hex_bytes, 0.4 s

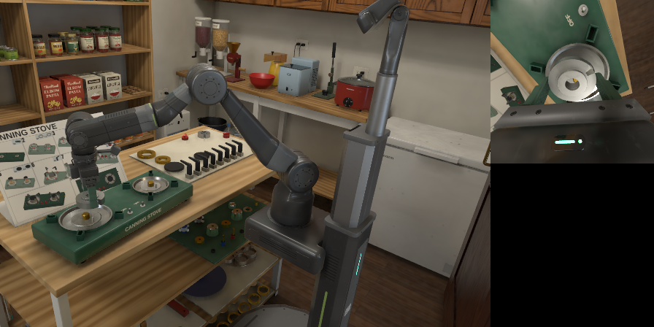R -433 600 994, 1 100 1, 53 0 -85, 81. Base. Camera 732, 3 42 91, 100 -7 0

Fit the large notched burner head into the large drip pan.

7158768B58008148BD5AF800800800
